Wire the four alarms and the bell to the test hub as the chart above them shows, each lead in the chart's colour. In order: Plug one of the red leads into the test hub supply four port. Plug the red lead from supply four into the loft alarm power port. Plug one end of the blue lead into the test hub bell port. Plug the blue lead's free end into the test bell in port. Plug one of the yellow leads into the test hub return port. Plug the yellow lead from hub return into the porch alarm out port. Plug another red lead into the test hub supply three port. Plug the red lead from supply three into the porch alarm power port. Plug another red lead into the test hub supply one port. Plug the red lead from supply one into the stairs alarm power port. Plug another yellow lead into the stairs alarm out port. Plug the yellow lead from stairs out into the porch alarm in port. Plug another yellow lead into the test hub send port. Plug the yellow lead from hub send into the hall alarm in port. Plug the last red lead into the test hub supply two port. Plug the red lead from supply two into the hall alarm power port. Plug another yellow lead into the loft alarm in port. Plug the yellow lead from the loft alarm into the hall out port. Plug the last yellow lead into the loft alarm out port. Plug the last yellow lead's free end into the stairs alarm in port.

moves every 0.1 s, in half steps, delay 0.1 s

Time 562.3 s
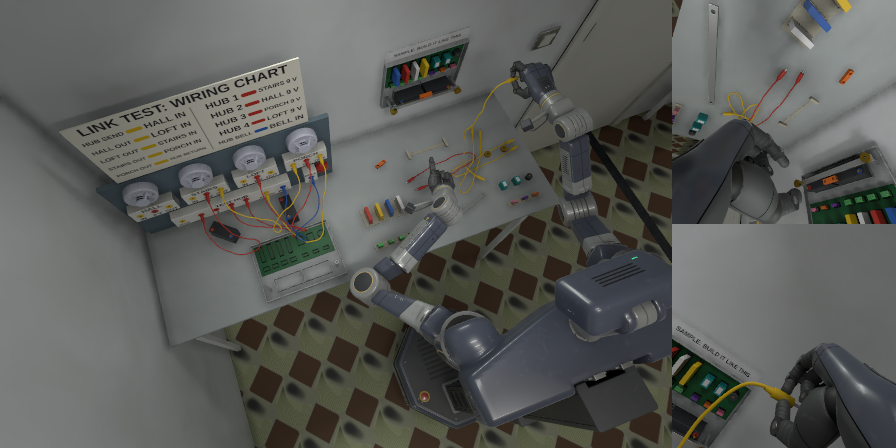C570 R618746451473570566473429565000t518536605i519556608m506545563r489543556l478542551e671792370 L568800410490500600474404498016t515475624i516432625m506457574r490460566l478461559e518793308

R494452498507498503500
R496454499507498503500
R497454497507498503500
R499454497507498503500
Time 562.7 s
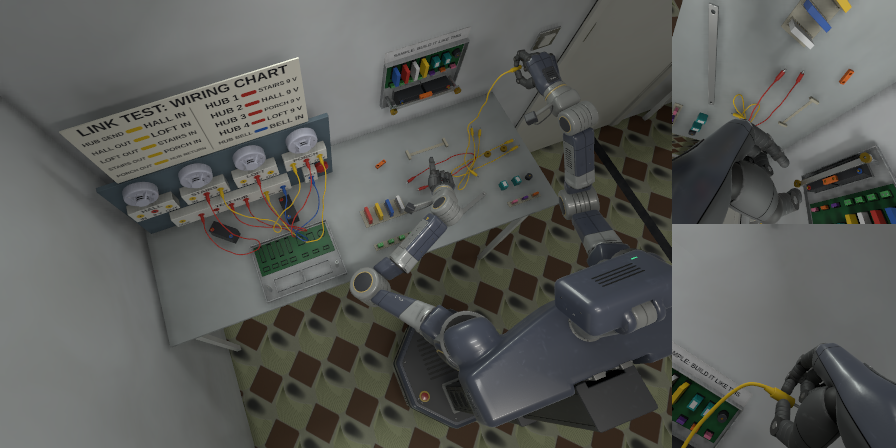C570 R617737452471566569474425561000t518536605i519556608m506545563r489543556l478542551e670788372 L568800410490500600474404498016t515475624i516432625m506457574r490460566l478461559e518793308

R501454498507496503500
R500452496507496503500
R500454496506498502500
R499456497505498504500t501511495
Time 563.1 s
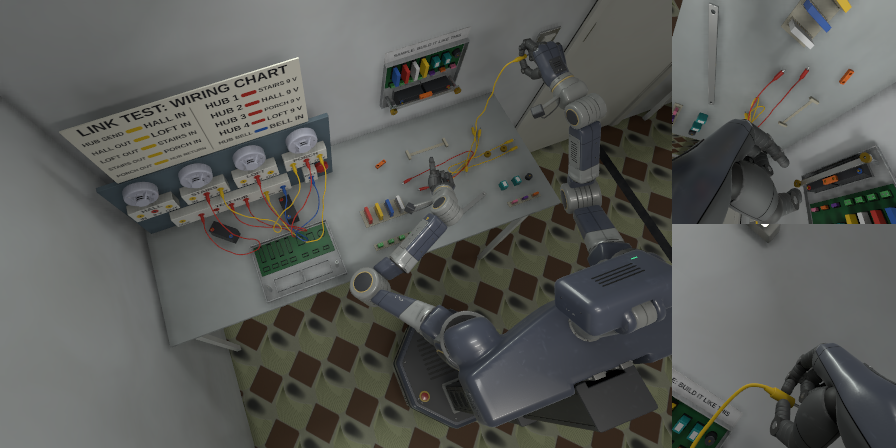C570 R616727452468562572474422556000t518536605i519556608m506545563r489543556l478542551e670783374 L568800410490500600474404498016t515475624i516432625m506457574r490460566l478461559e518793308

R499456497507498505500
R501458496506498502500
R501468496504498501500
R501480496504498501500
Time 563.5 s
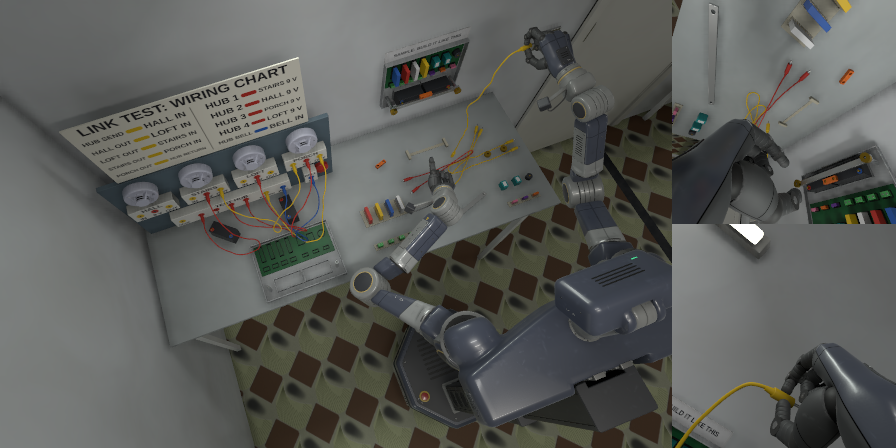C570 R616716452465558573475419552000t518536605i519556608m506545563r489543556l478542551e669776377 L568800410490500600474404498016t515475624i516432625m506457574r490460566l478461559e518793308

hold
R501496498
hold
hold
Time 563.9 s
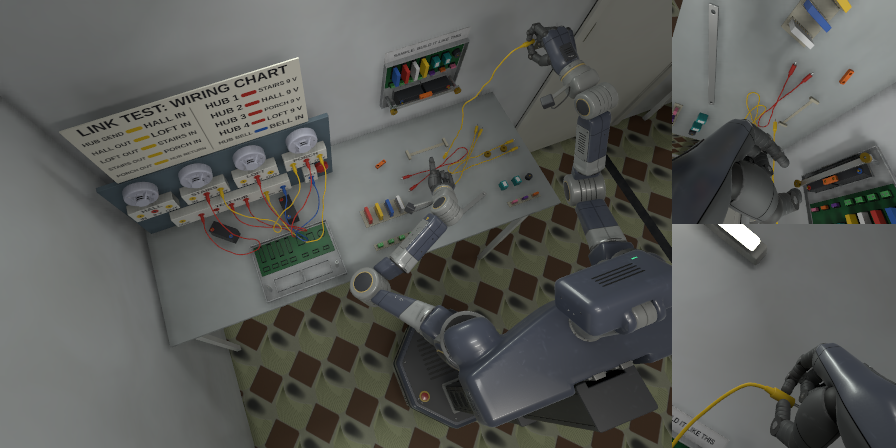C570 R616715452464557574475418551000t518536605i519556608m506545563r489543556l478542551e669776377 L568800410490500600474404498016t515475624i516432625m506457574r490460566l478461559e518793308

hold
hold
R500498494
hold
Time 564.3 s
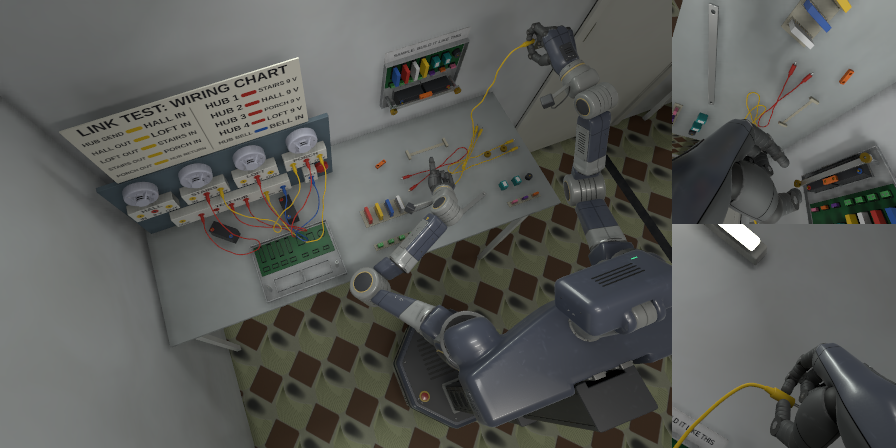C570 R616715452464557574475418551000t518536605i519556608m506545563r489543556l478542551e669776377 L568800410490500600474404498016t515475624i516432625m506457574r490460566l478461559e518793308

hold
hold
hold
hold
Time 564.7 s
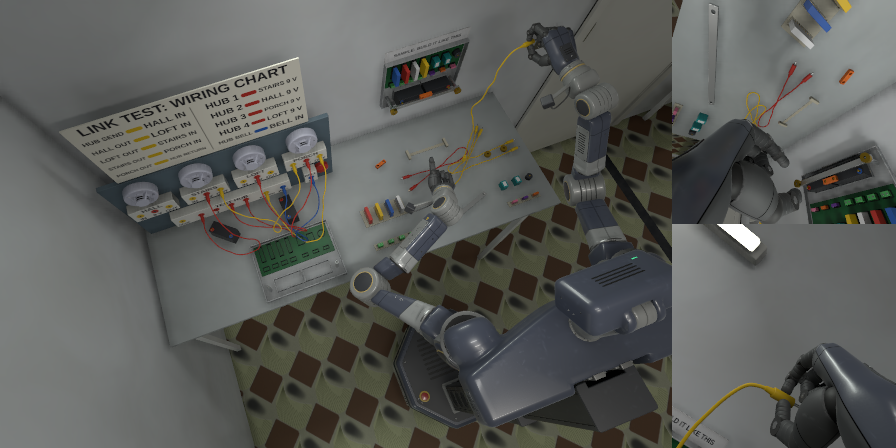C570 R616715452464557574475418551000t518536605i519556608m506545563r489543556l478542551e669776377 L568800410490500600474404498016t515475624i516432625m506457574r490460566l478461559e518793308

hold
Ri503487491
hold
hold
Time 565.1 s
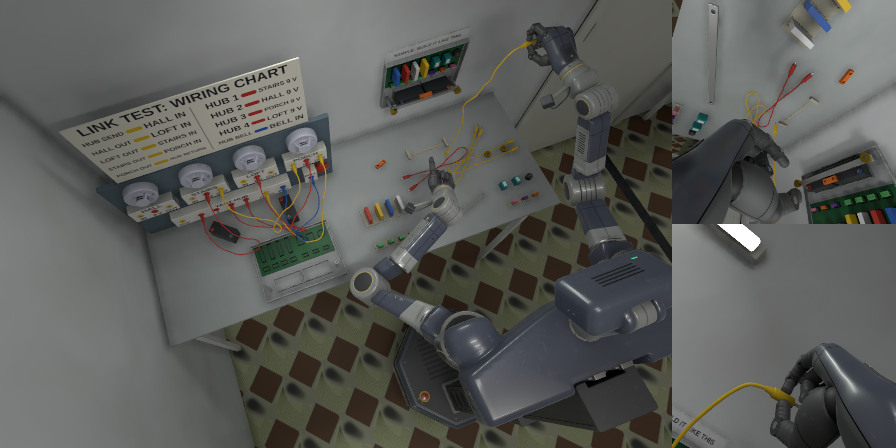C570 R616715452464557574475418551000t518536605i519556608m506545563r489543556l478542551e669776377 L568800410490500600474404498016t515475624i516432625m506457574r490460566l478461559e518793308

hold
hold
hold
hold
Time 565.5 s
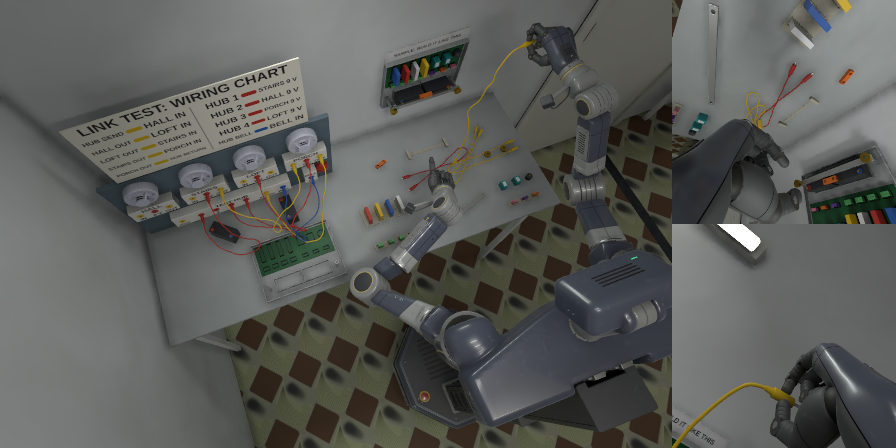C570 R616715452464557574475418551000t518536605i519556608m506545563r489543556l478542551e669776377 L568800410490500600474404498016t515475624i516432625m506457574r490460566l478461559e518793308

hold
hold
hold
hold
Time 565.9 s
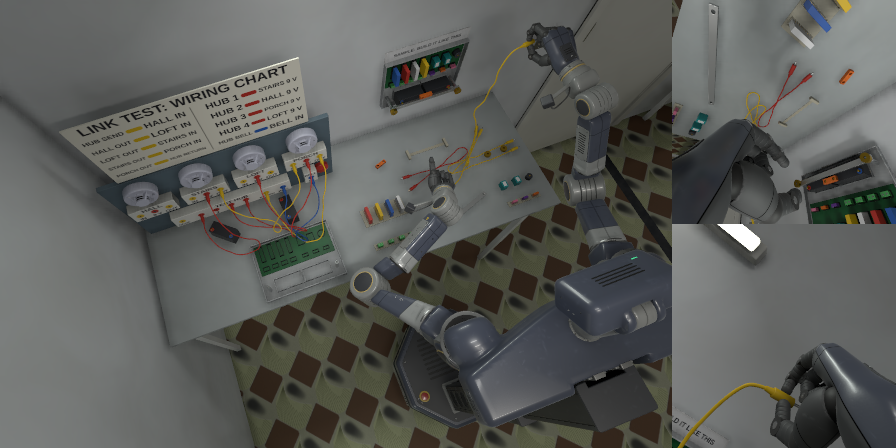C570 R616715452464557574475418551000t518536605i519556608m506545563r489543556l478542551e669776377 L568800410490500600474404498016t515475624i516432625m506457574r490460566l478461559e518793308

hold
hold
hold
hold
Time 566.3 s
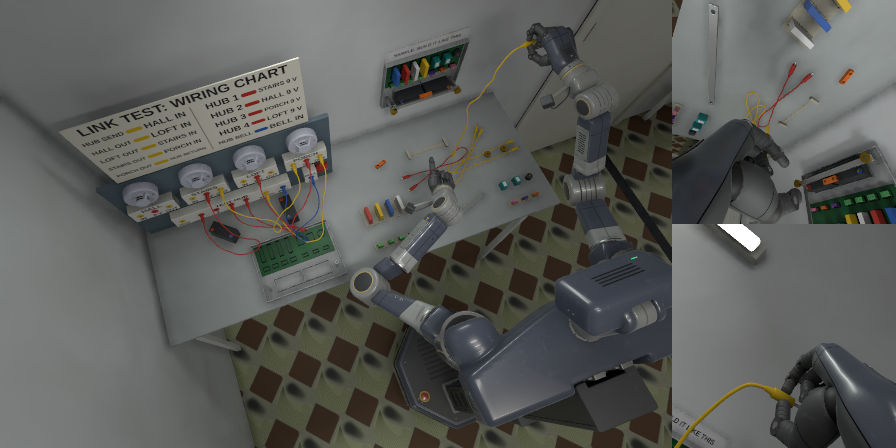C570 R616715452464557574475418551000t518536605i519556608m506545563r489543556l478542551e669776377 L568800410490500600474404498016t515475624i516432625m506457574r490460566l478461559e518793308

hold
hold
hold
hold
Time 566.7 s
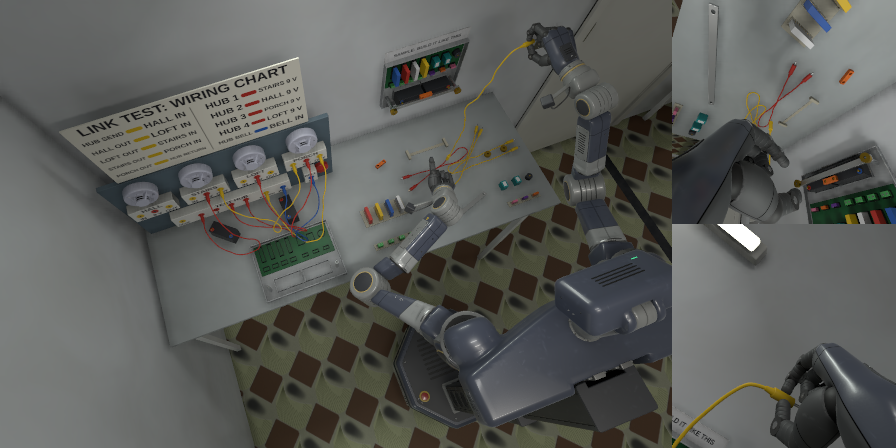C570 R616715452464557574475418551000t518536605i519556608m506545563r489543556l478542551e669776377 L568800410490500600474404498016t515475624i516432625m506457574r490460566l478461559e518793308

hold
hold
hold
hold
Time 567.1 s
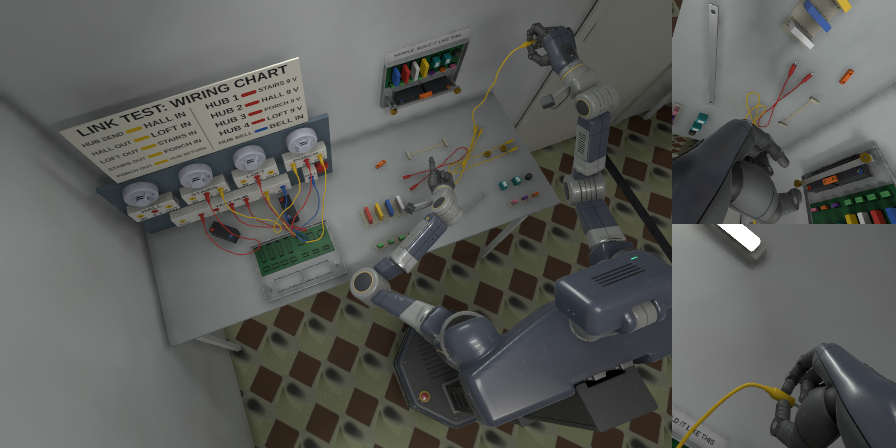C570 R616715452464557574475418551000t518536605i519556608m506545563r489543556l478542551e669776377 L568800410490500600474404498016t515475624i516432625m506457574r490460566l478461559e518793308

Rt502510496
hold
hold
hold
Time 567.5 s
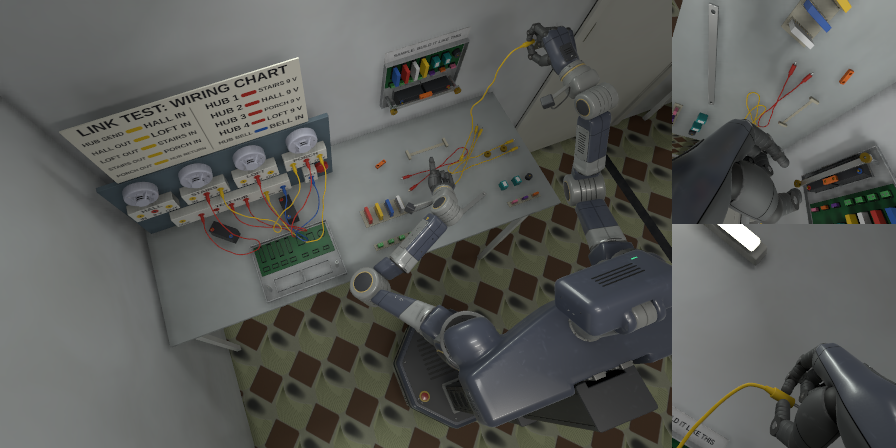C570 R616715452464557574475418551000t518535606i519556608m506545563r489543556l478542551e669776377 L568800410490500600474404498016t515475624i516432625m506457574r490460566l478461559e518793308

hold
hold
hold
hold
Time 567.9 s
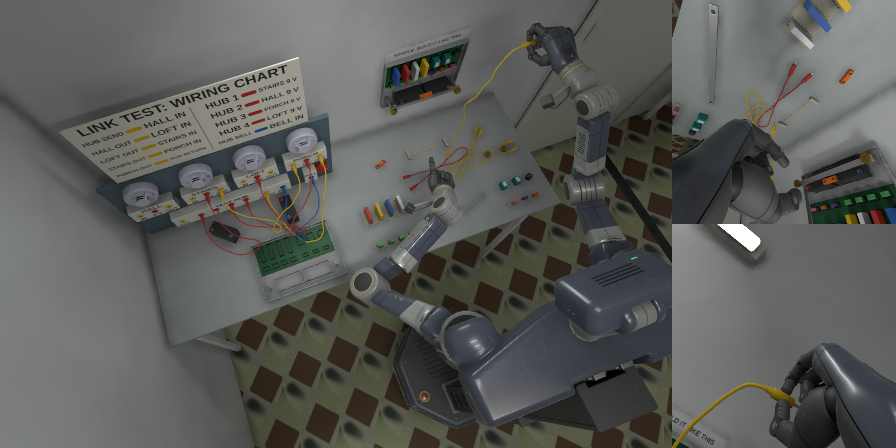C570 R616715452464557574475418551000t518535606i519556608m506545563r489543556l478542551e669776377 L568800410490500600474404498016t515475624i516432625m506457574r490460566l478461559e518793308

hold
hold
hold
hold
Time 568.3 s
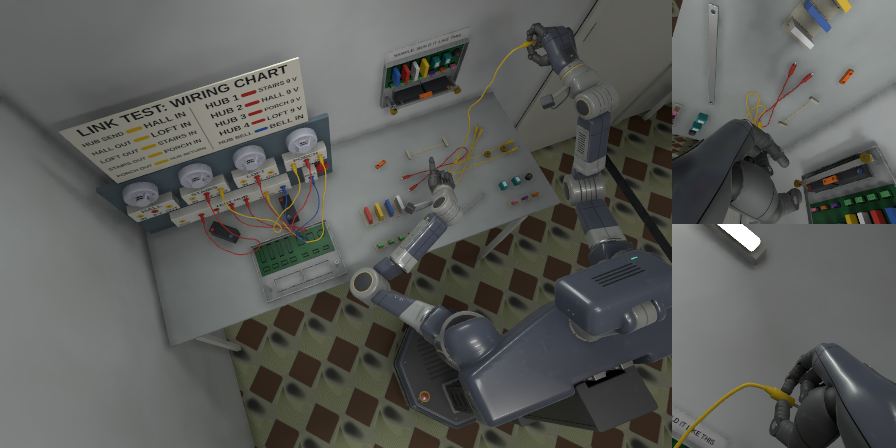C570 R616715452464557574475418551000t518535606i519556608m506545563r489543556l478542551e669776377 L568800410490500600474404498016t515475624i516432625m506457574r490460566l478461559e518793308

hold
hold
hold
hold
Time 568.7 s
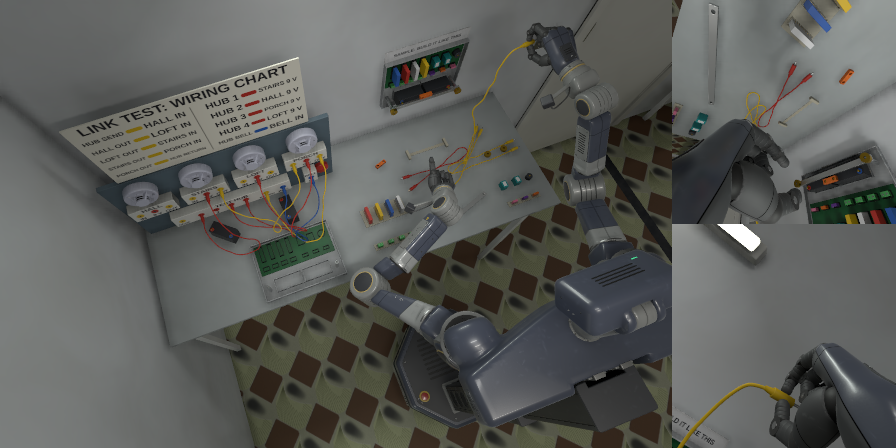C570 R616715452464557574475418551000t518535606i519556608m506545563r489543556l478542551e669776377 L568800410490500600474404498016t515475624i516432625m506457574r490460566l478461559e518793308

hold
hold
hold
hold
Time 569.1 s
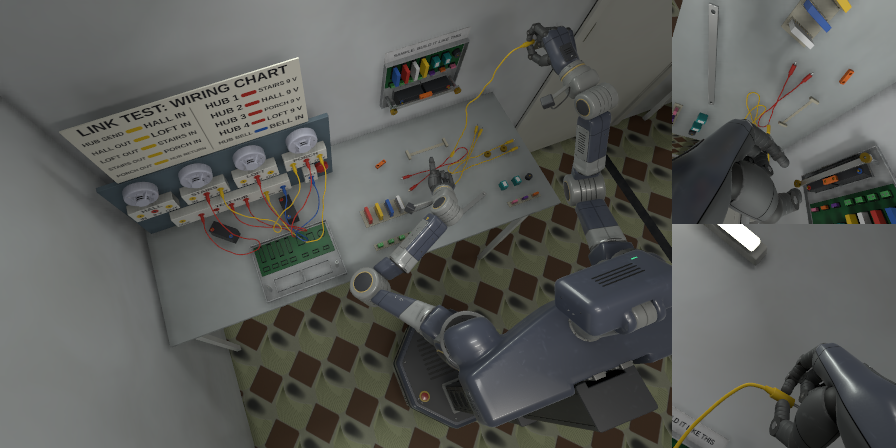C570 R616715452464557574475418551000t518535606i519556608m506545563r489543556l478542551e669776377 L568800410490500600474404498016t515475624i516432625m506457574r490460566l478461559e518793308

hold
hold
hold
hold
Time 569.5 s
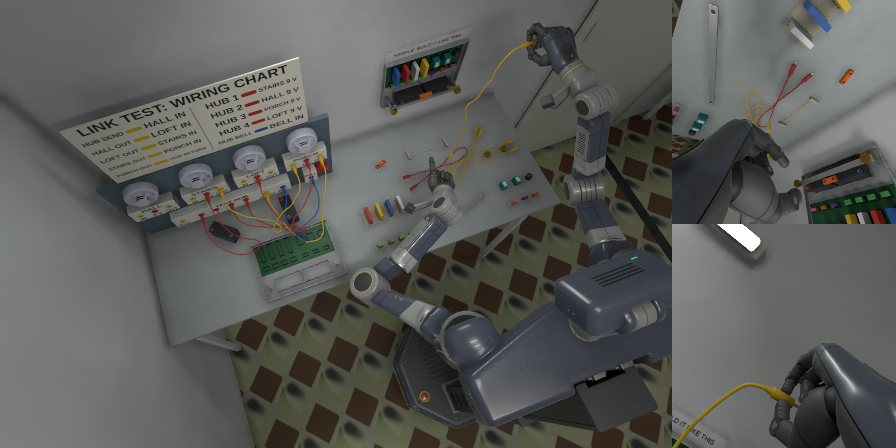C570 R616715452464557574475418551000t518535606i519556608m506545563r489543556l478542551e669776377 L568800410490500600474404498016t515475624i516432625m506457574r490460566l478461559e518793308

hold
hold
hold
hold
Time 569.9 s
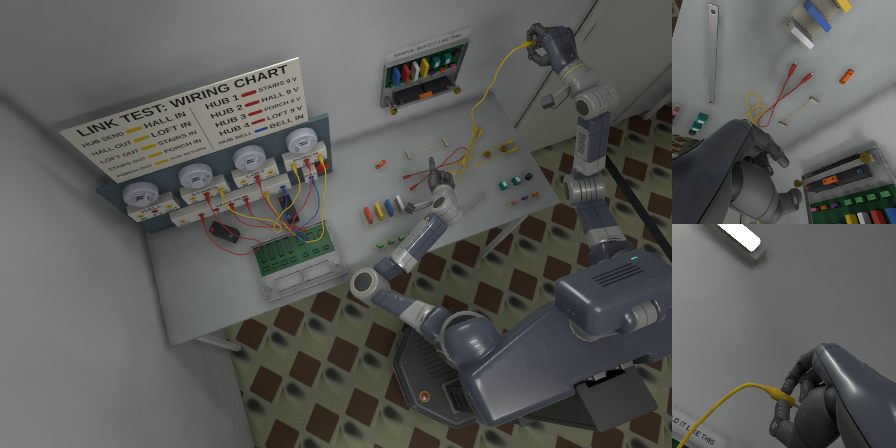C570 R616715452464557574475418551000t518535606i519556608m506545563r489543556l478542551e669776377 L568800410490500600474404498016t515475624i516432625m506457574r490460566l478461559e518793308

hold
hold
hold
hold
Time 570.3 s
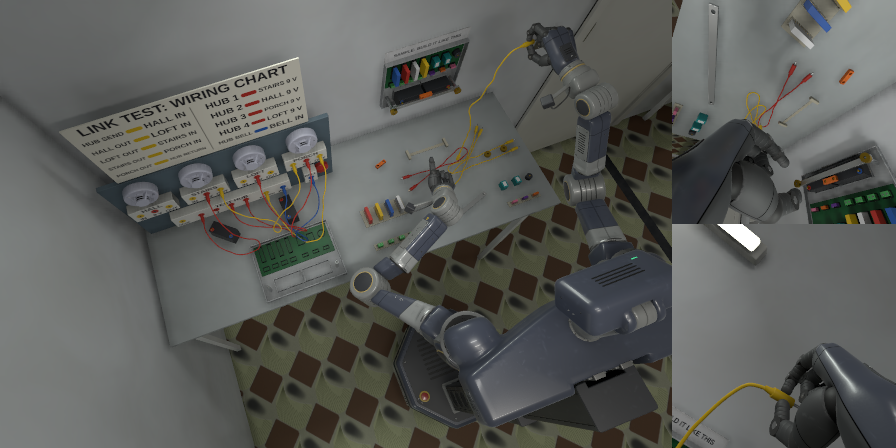C570 R616715452464557574475418551000t518535606i519556608m506545563r489543556l478542551e669776377 L568800410490500600474404498016t515475624i516432625m506457574r490460566l478461559e518793308

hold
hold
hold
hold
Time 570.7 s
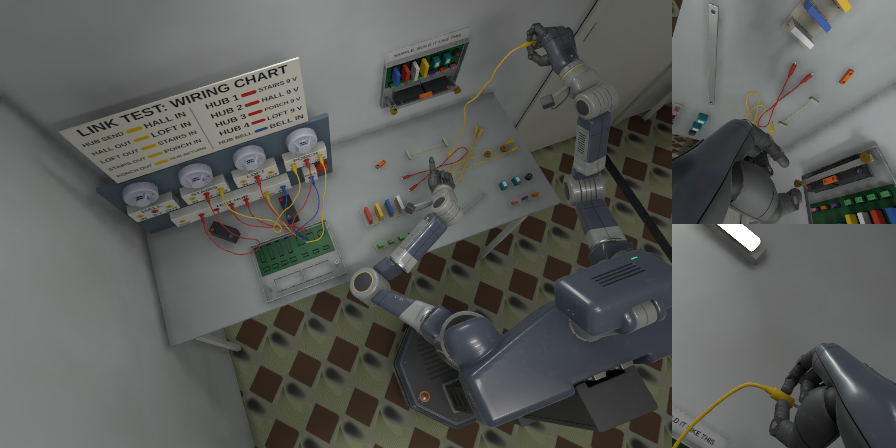C570 R616715452464557574475418551000t518535606i519556608m506545563r489543556l478542551e669776377 L568800410490500600474404498016t515475624i516432625m506457574r490460566l478461559e518793308

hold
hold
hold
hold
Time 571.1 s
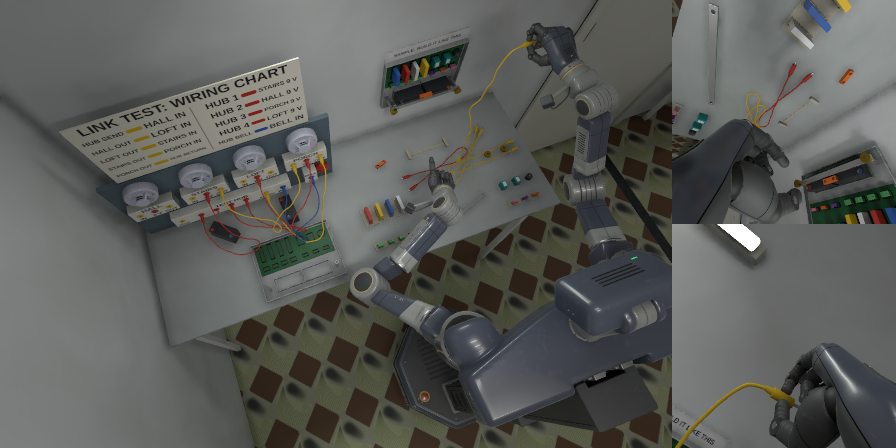C570 R616715452464557574475418551000t518535606i519556608m506545563r489543556l478542551e669776377 L568800410490500600474404498016t515475624i516432625m506457574r490460566l478461559e518793308

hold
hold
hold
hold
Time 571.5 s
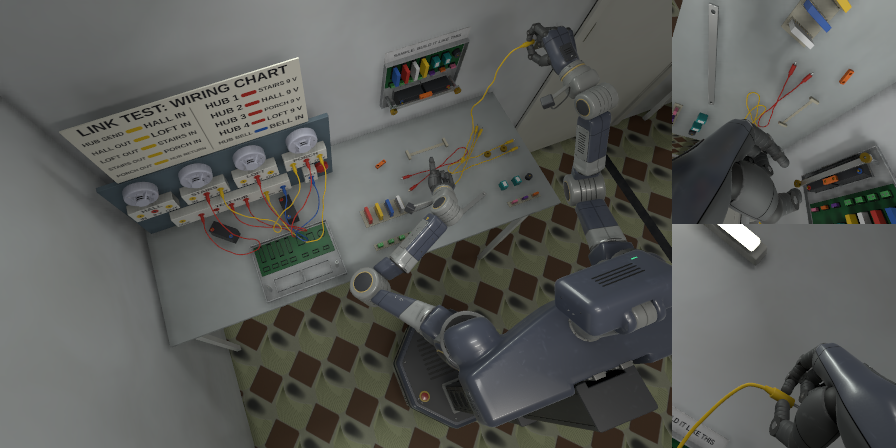C570 R616715452464557574475418551000t518535606i519556608m506545563r489543556l478542551e669776377 L568800410490500600474404498016t515475624i516432625m506457574r490460566l478461559e518793308

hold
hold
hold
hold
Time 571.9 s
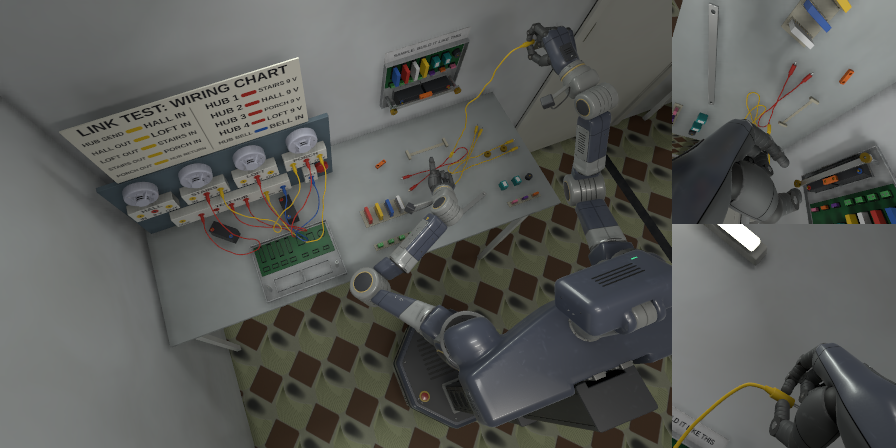C570 R616715452464557574475418551000t518535606i519556608m506545563r489543556l478542551e669776377 L568800410490500600474404498016t515475624i516432625m506457574r490460566l478461559e518793308

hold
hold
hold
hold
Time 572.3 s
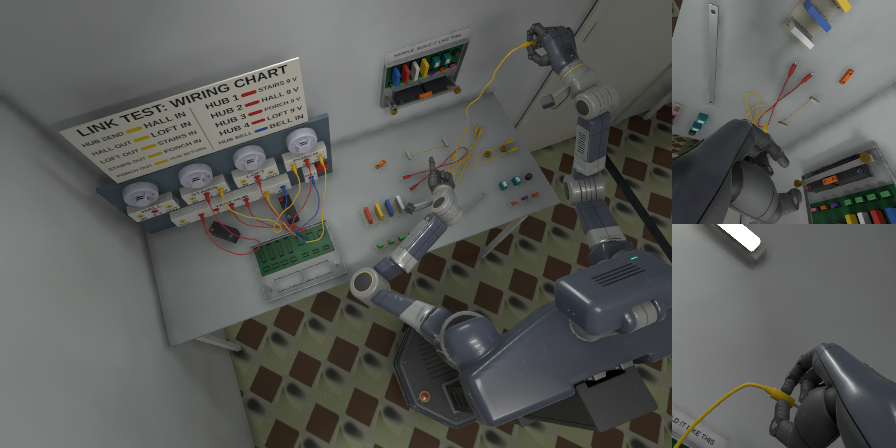C570 R616715452464557574475418551000t518535606i519556608m506545563r489543556l478542551e669776377 L568800410490500600474404498016t515475624i516432625m506457574r490460566l478461559e518793308

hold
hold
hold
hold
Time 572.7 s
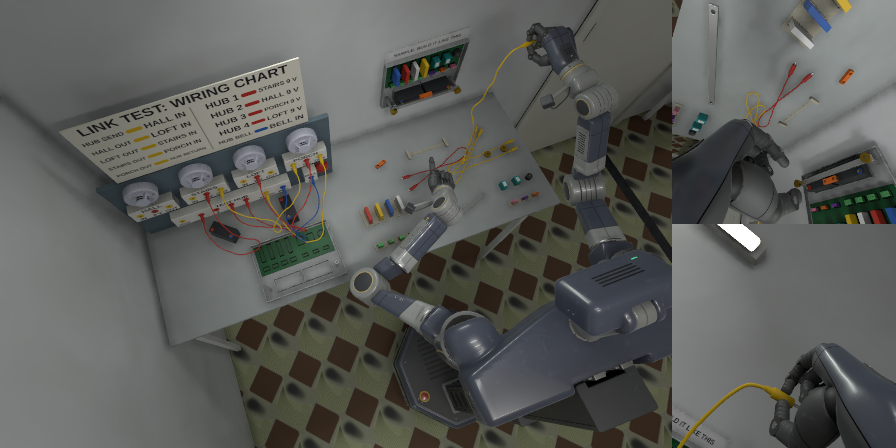C570 R616715452464557574475418551000t518535606i519556608m506545563r489543556l478542551e669776377 L568800410490500600474404498016t515475624i516432625m506457574r490460566l478461559e518793308

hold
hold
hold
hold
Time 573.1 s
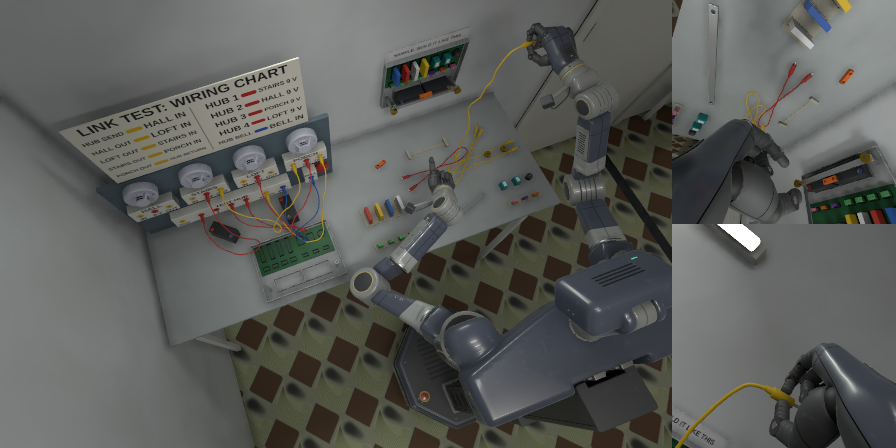C570 R616715452464557574475418551000t518535606i519556608m506545563r489543556l478542551e669776377 L568800410490500600474404498016t515475624i516432625m506457574r490460566l478461559e518793308

Rt500511495i503487490
hold
hold
hold
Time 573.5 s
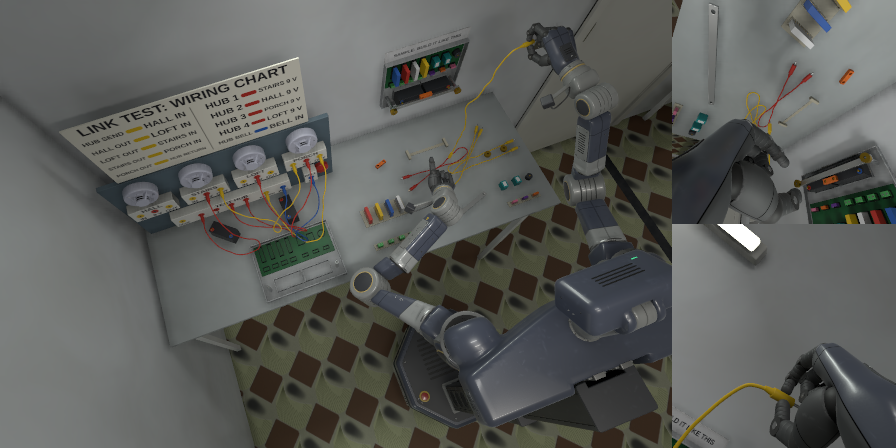C570 R616715452464557574475418551000t517535606i519556608m506545563r489543556l478542551e669776377 L568800410490500600474404498016t515475624i516432625m506457574r490460566l478461559e518793308

hold
hold
hold
hold
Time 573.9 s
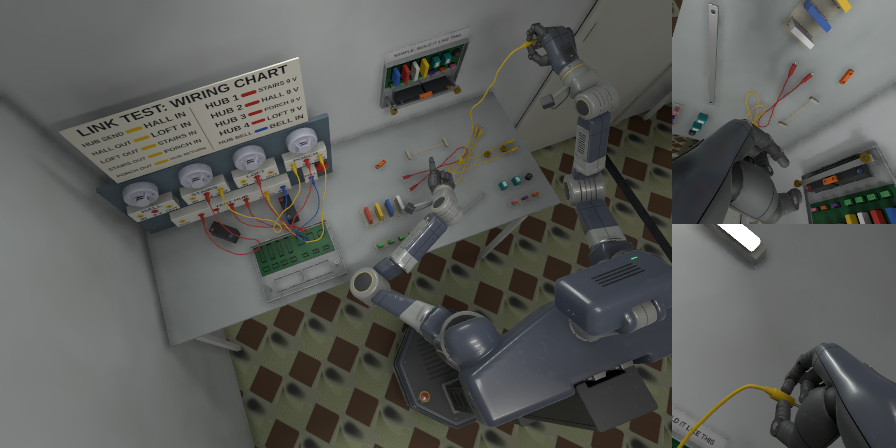C570 R616715452464557574475418551000t517535606i519556608m506545563r489543556l478542551e669776377 L568800410490500600474404498016t515475624i516432625m506457574r490460566l478461559e518793308

hold
hold
hold
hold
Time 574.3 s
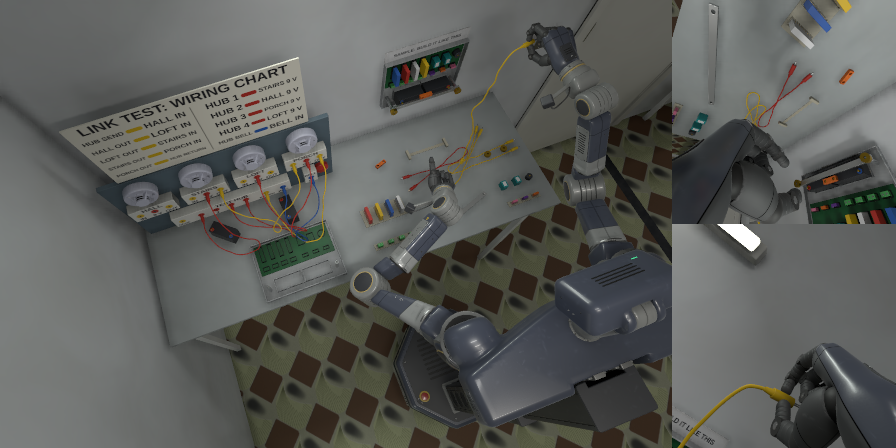C570 R616715452464557574475418551000t517535606i519556608m506545563r489543556l478542551e669776377 L568800410490500600474404498016t515475624i516432625m506457574r490460566l478461559e518793308

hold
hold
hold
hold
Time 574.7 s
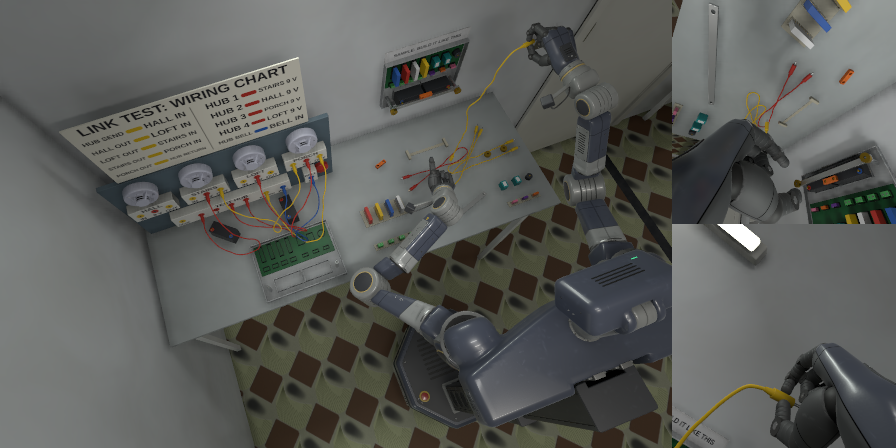C570 R616715452464557574475418551000t517535606i519556608m506545563r489543556l478542551e669776377 L568800410490500600474404498016t515475624i516432625m506457574r490460566l478461559e518793308

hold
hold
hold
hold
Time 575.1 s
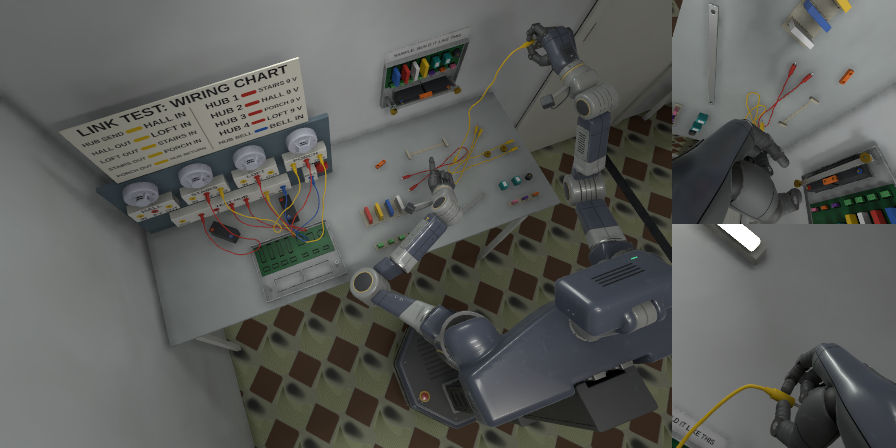C570 R616715452464557574475418551000t517535606i519556608m506545563r489543556l478542551e669776377 L568800410490500600474404498016t515475624i516432625m506457574r490460566l478461559e518793308

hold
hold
R507500494500498500500
R512502490498496499500
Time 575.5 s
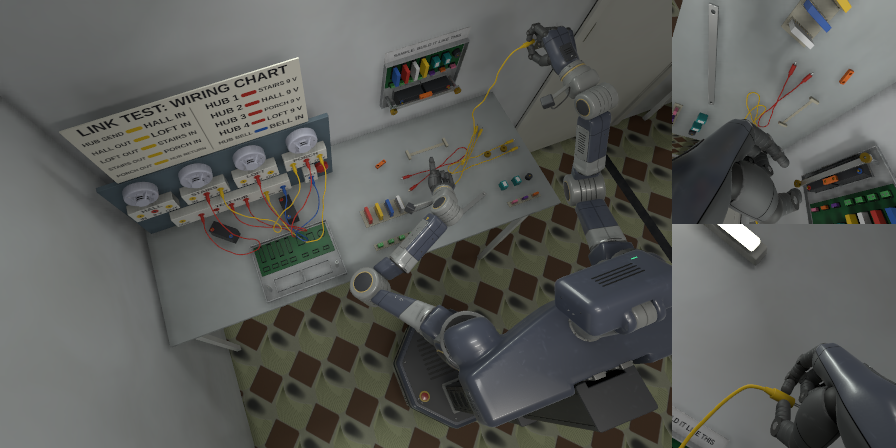C570 R616715452464557574475418551000t517535606i519556608m506545563r489543556l478542551e669776377 L568800410490500600474404498016t515475624i516432625m506457574r490460566l478461559e518793308

R522502487496494499500
R530504483496492499500
R536504479496492499500
R536506479496490499500e532506495
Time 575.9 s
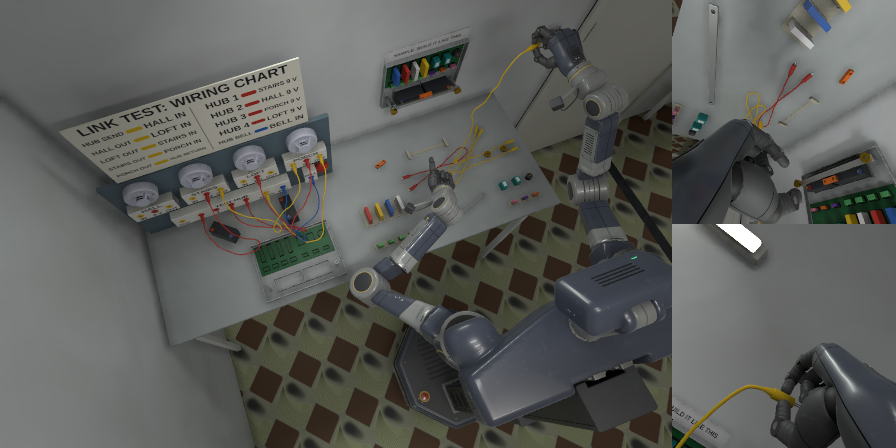C570 R621716449461559571471419552000t517535606i519556608m506545563r489543556l478542551e674777376 L568800410490500600474404498016t515475624i516432625m506457574r490460566l478461559e518793308

R535506481496490499500
R535508481496490499500t502510496
R530514483496488499500
R525520486496488499500
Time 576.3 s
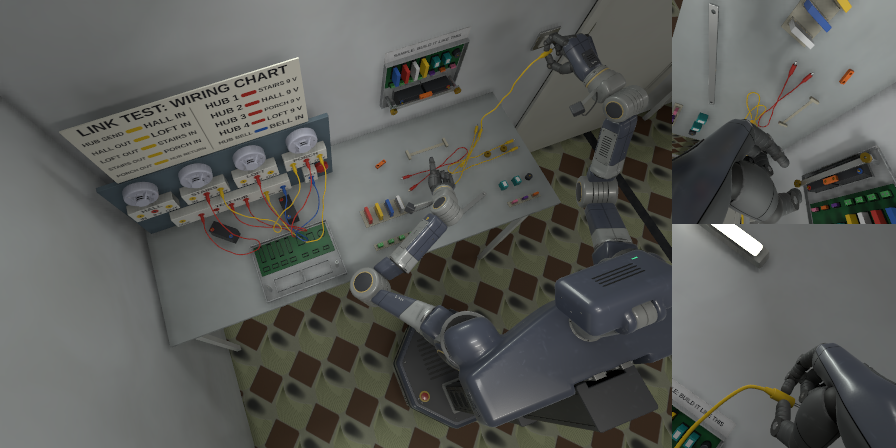C570 R629718445457561566466421551000t517535606i519556608m506545563r489543556l478542551e680779375 L568800410490500600474404498016t515475624i516432625m506457574r490460566l478461559e517793308

R522524487496490499500
R519526488497490497500
R516526491497492497500
R509524493496494499500
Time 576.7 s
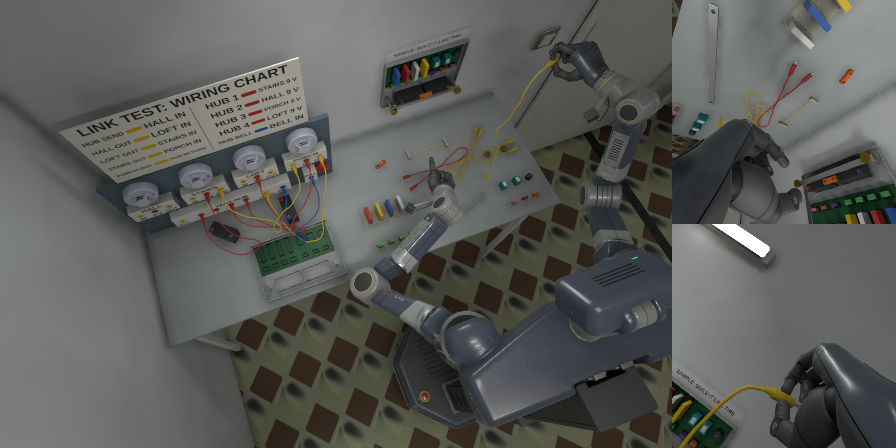C570 R634724443453564561461423550000t518535606i519556608m506545563r489543556l478542551e683783372 L568800410490500600474404498016t515475624i516432625m506457574r490460566l478461559e517793308

R504522495496496499500
R501522496
R500522496499500497500
R499524497
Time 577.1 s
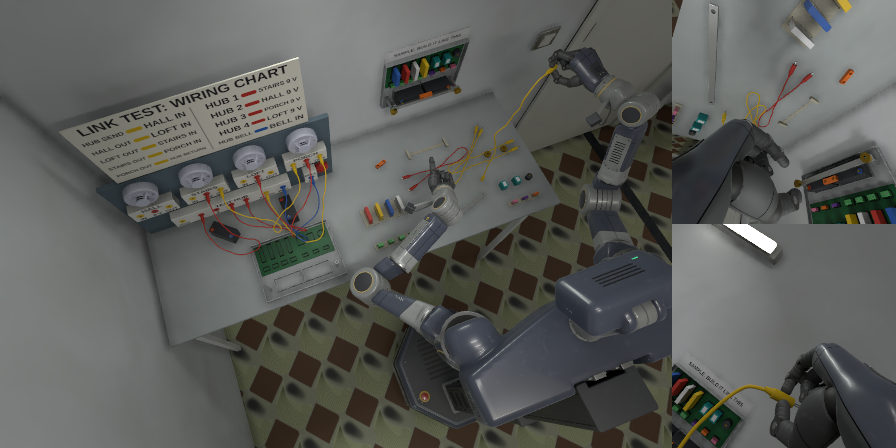C570 R635730443452565559459424551000t518535606i519556608m506545563r489543556l478542551e683787371 L568800410490500600474404498016t515475624i516432625m506457574r490460566l478461559e517793308

R499522497498500499500
R500520496498500499500
R500514496
R499508497
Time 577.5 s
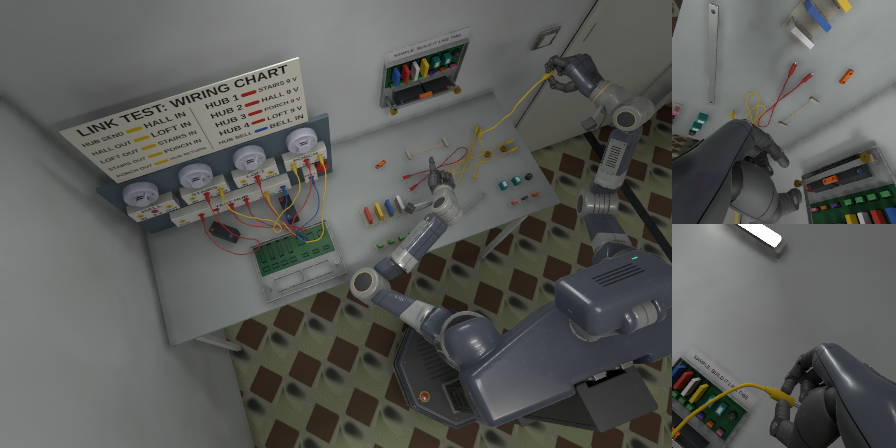C570 R635735443453567558458425552000t518535606i519556608m506545563r489543556l478542551e683790369 L568800410490500600474404498016t515475624i516432625m506457574r490460566l478461559e518793308

R499504497
hold
hold
hold
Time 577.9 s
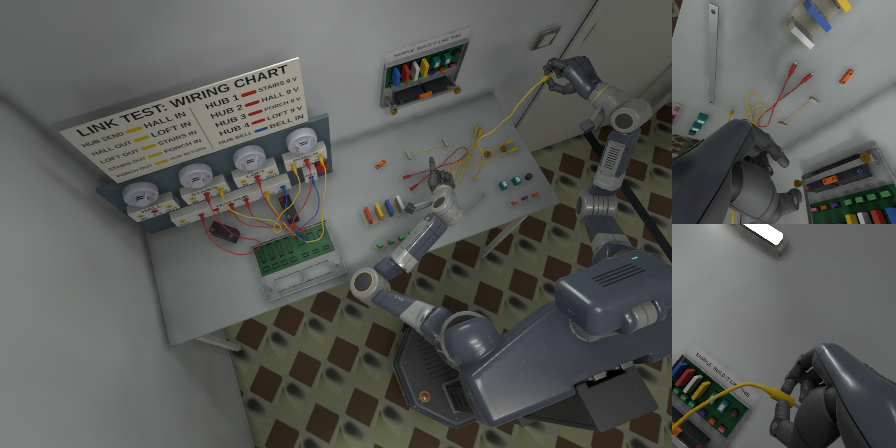C570 R635736443453567558458425552000t518535606i519556608m506545563r489543556l478542551e683790369 L568800410490500600474404498016t515475624i516432625m506457574r490460566l478461559e518793308

hold
hold
hold
hold
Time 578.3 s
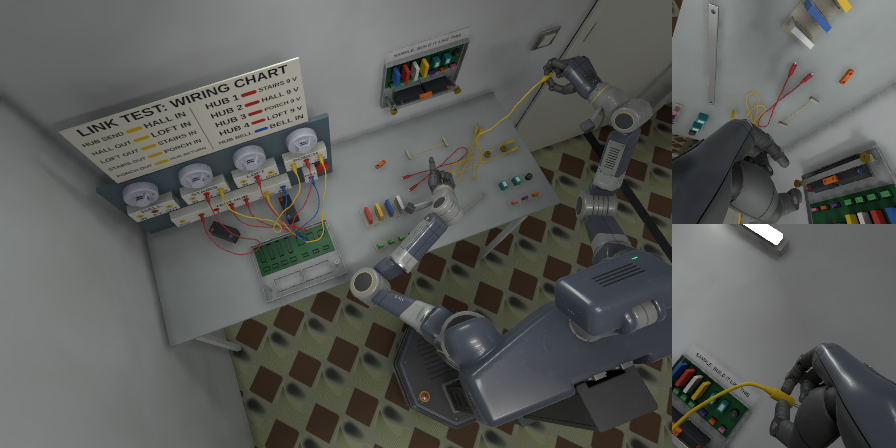C570 R635736443453567558458425552000t518535606i519556608m506545563r489543556l478542551e683790369 L568800410490500600474404498016t515475624i516432625m506457574r490460566l478461559e518793308

hold
hold
hold
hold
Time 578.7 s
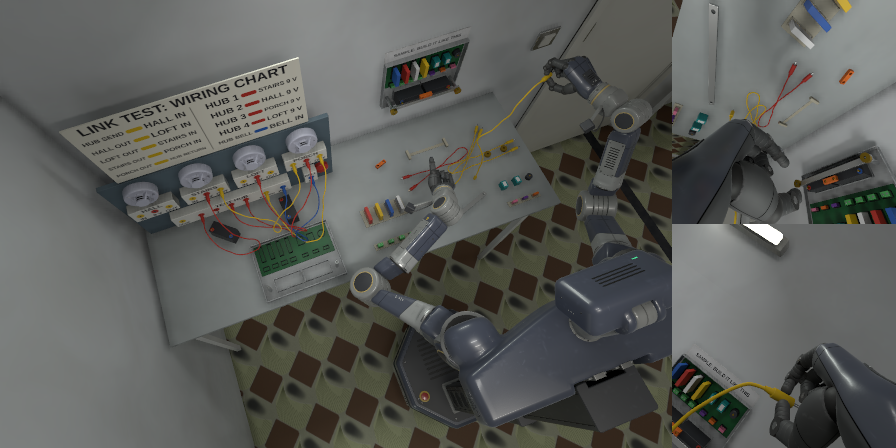C570 R634736443453567558458425552000t518535606i519556608m506545563r489543556l478542551e683790369 L568800410490500600474404498016t515475624i516432625m506457574r490460566l478461559e518793308

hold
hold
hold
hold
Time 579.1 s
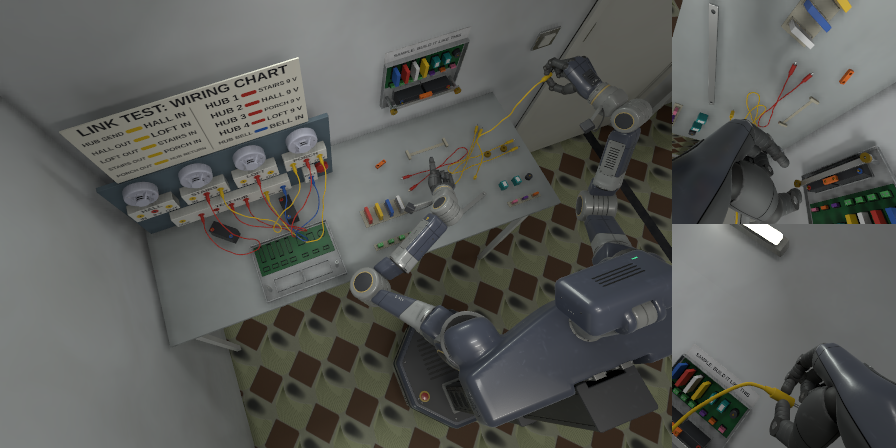C570 R634736443453567558458425552000t518535606i519556608m506545563r489543556l478542551e683790369 L568800410490500600474404498016t515475624i516432625m506457574r490460566l478461559e518793308

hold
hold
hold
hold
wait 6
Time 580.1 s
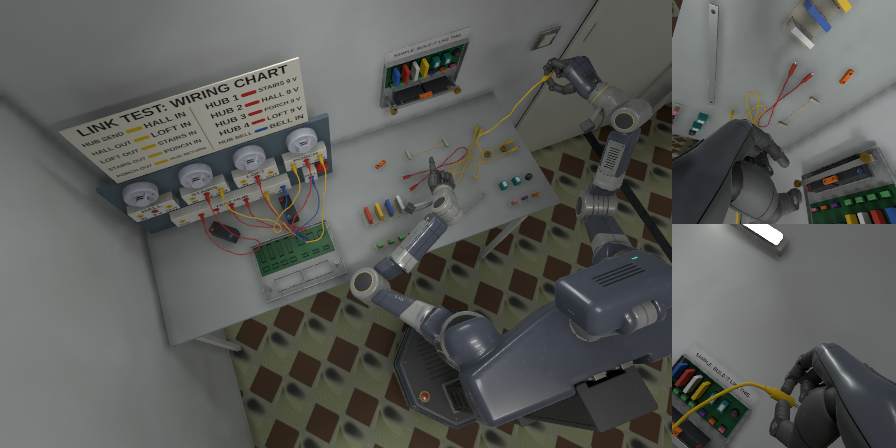C570 R635736443453567558458425552000t518535606i519556608m506545563r489543556l478542551e683790369 L568800410490500600474404498016t515475624i516432625m506457574r490460566l478461559e518793308

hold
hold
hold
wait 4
R495502492 L495486490500504500500
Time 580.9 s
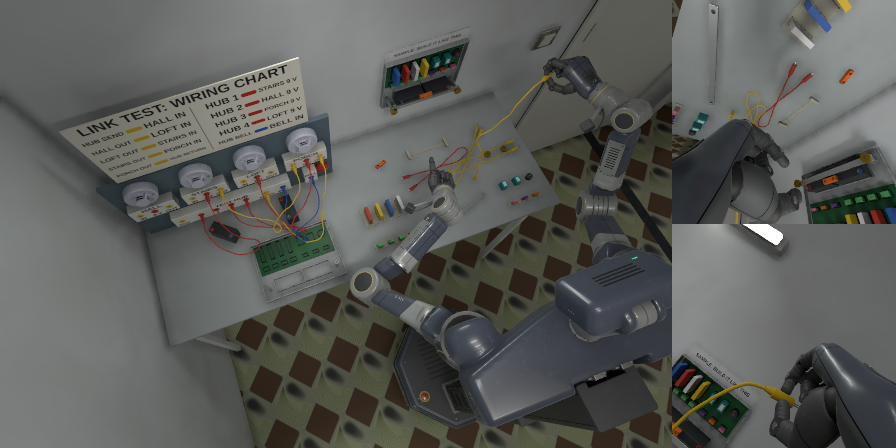C570 R634736443453567558458425552000t518535606i519556608m506545563r489543556l478542551e683790369 L568800410490500600474404498016t515475624i516432625m506457574r490460566l478461559e518793308

R490510488 L490468481500510500500
R482520480 L484442468502516501500
R474528473 L480422456502522501500
R467532468499500497500 L476410450500528500500
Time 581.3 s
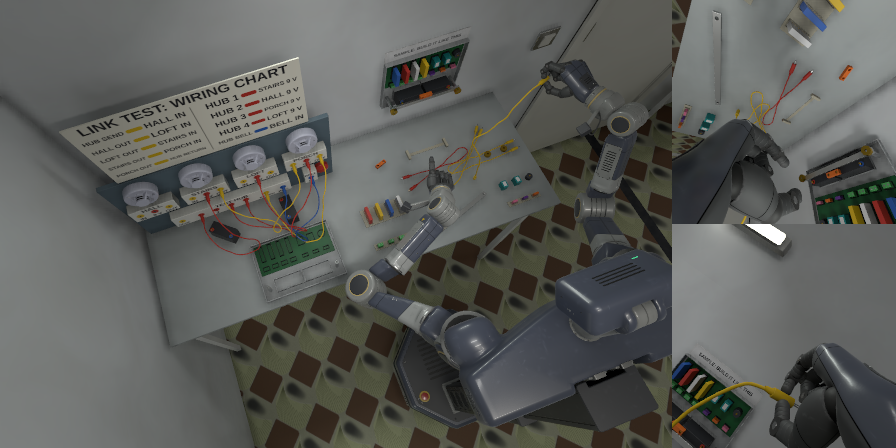C570 R633739441453567558458425552000t518535606i519556608m506545563r489543556l478542551e682793368 L567793407497500600474403499016t515475624i516432625m506457575r490460566l478461559e513790305

R461534466495500496500 L474404450500530500500
R452538458486500491500 L474404450500528500500
R443540453480498484500 L480408450500528500500
R437540446474498479500 L495420451500526500500
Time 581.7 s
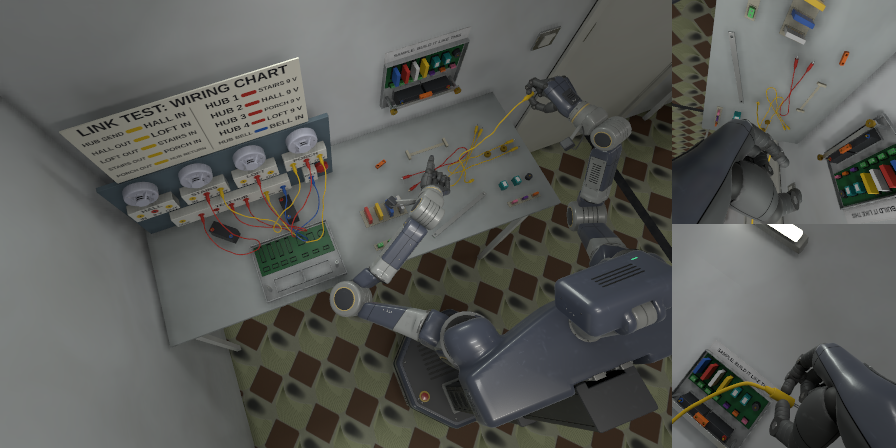C570 R622748432457573553454431557000t518535606i519556608m506545563r489543556l478542551e678798365 L562771394521500598475403506016t515475624i516432625m506457575r490460566l478461559e502777295

R431542444471500474500e478468524 L515436454502520501500
R432540449470496472500 L550464459502512501500
R434538454468488471500 L578490463500506500500
R434536464470476467500 L587502467
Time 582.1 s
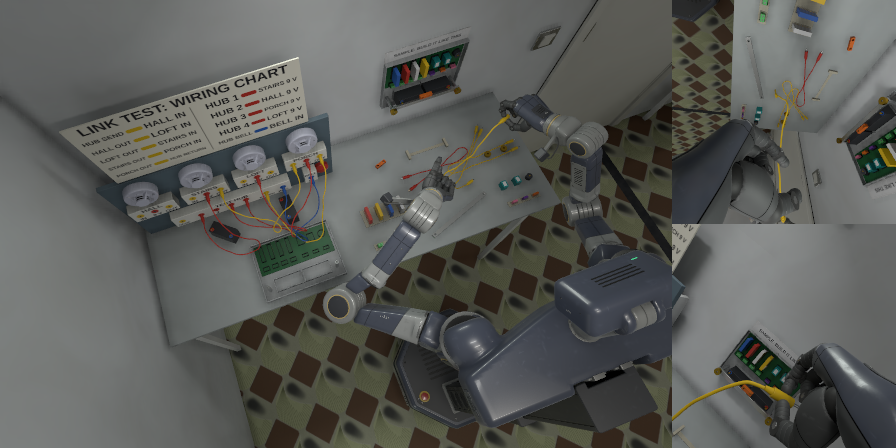C570 R607758420471590534441455568000t518535606i519556608m506545563r489543556l478542551e672790371 L569760384533500594476403508016t515475624i516432625m506457575r490460566l478461559e501772297

R436534476470466465500 L582502469
R437530480470462465500 L560500476
R434530482470460465500 L538500484
R436528482472460466500 L516500491
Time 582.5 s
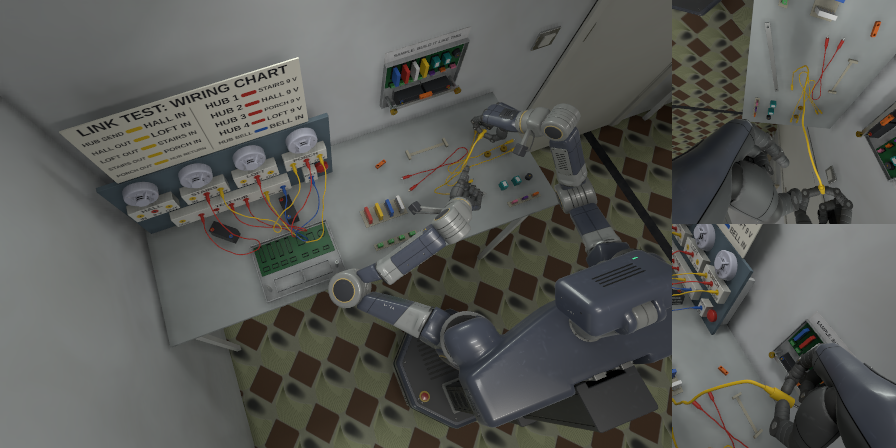C570 R594766414492599507418489556000t518535606i519556608m506545563r489543556l478542551e660777376 L584761379533500594476403509016t515475624i516432625m506457575r490460566l478461559e504768304

R441528482475464469500
R456520486481474478500
R476512491489484485500
R493504495 L505498498
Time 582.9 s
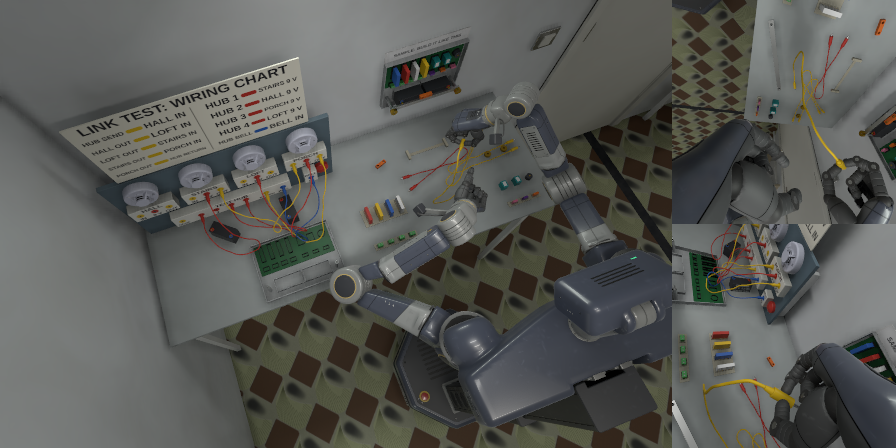C570 R584772411512599491408515536000t518535606i519556608m506545563r489543556l478542551e650768377 L585761379533500594476403509016t515475624i516432625m506457575r490460566l478461559e504768305

R501500496
hold
R503500499
hold
